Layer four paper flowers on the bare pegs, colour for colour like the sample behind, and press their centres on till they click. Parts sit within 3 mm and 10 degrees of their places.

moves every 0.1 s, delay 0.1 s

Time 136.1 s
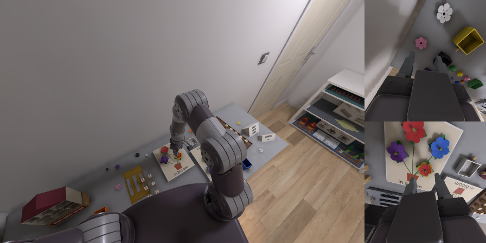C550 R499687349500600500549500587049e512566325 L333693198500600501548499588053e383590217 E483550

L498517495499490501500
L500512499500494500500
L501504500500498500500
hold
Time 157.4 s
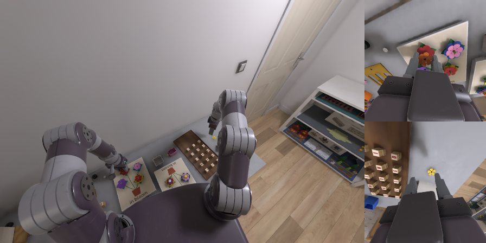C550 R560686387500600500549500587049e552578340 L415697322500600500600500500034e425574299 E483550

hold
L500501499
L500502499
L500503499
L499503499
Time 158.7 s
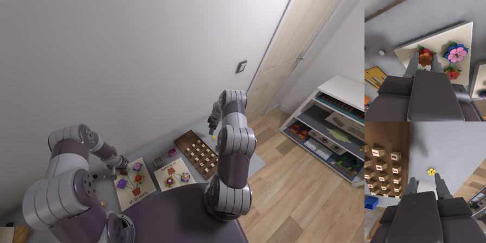C550 R560686387500600500549500587049e552578340 L415702322500600500600500500034e424579300 E483550

R499499499500500500494 L499500499500500500514
hold
hold
hold
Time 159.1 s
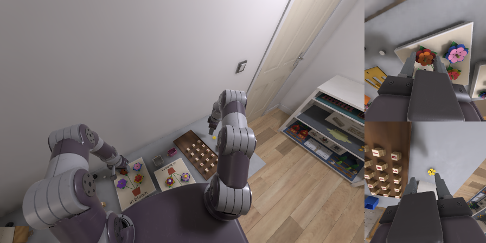C550 R560686387500600500549500587049e552578340 L415702322501600500600499500048e424579300 E483550

hold
hold
R501499499500501500500 L500497499
R505500500500504500500 L500484499
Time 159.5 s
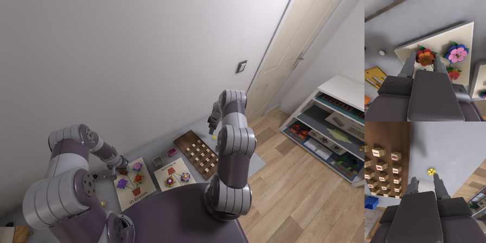C550 R560686387500600500549500587043e552578340 L415702322500600500600500500048e424578300 E483550

R509502500500508500500 L500470499
R513504501500513500500 L500463499
R515507502501516500500 L500466498
R513512501501517499500 L500479499
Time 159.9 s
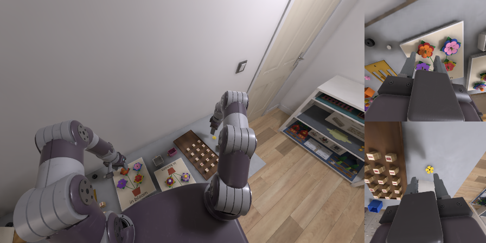C550 R565689388499600500564500577043e555581341 L415688322500600500600500500048e426567295 E483550

R509515501500517499500
R504518500500517500500
R502518500500517500500
R501514499500513499500 L500499498
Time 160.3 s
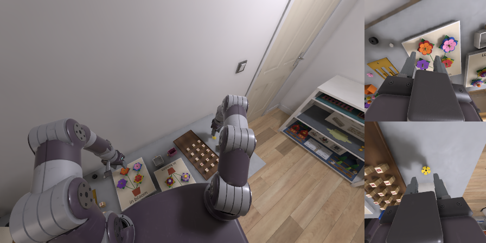C550 R568697388500600500582500557043e557587343 L415687322500600500600500500048e427566294 E483550

R501510498501508499500
R500505498501504500500
hold
hold
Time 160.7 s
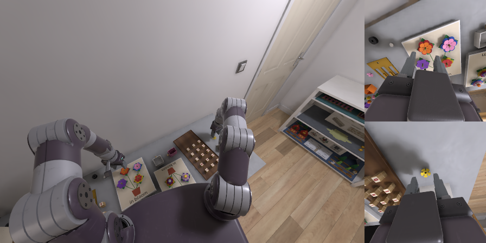C550 R568700388500600500586500551043e557590344 L415686322500600500600500500048e426566294 E483550

R500502499500506500500
R500505499500513500500
R500506499500516500500
R500505499500516500500
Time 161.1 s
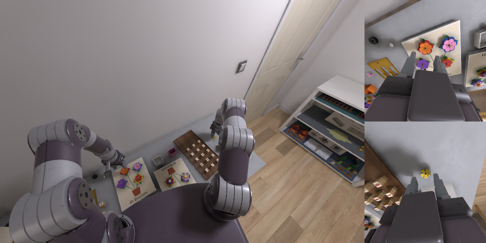C550 R568702388500600500593500536043e557591344 L415686322500600500600500500048e427566294 E483550

R500505499500516500500
R501505499500516500500
R501506499500516500500
R500506499500514499500
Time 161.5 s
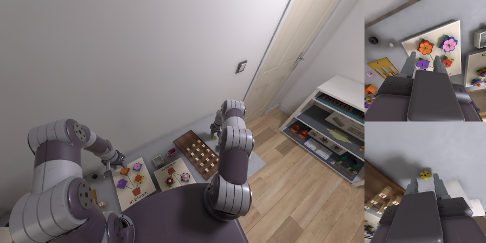C550 R569705388500600500599500513043e558594344 L415686322500600500600500500048e427566294 E483550

R500509500500509499500
R500513499
R500511499
R500506499
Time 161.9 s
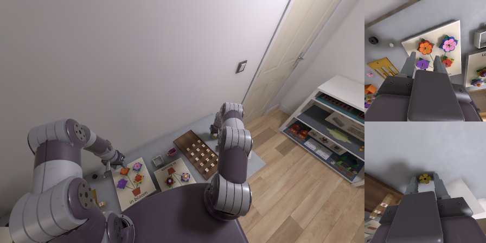C550 R569710388500600499600500505043e558599345 L415686322500600500600500500048e427566294 E483550

hold
hold
R499499499
hold
R500499499500500500485
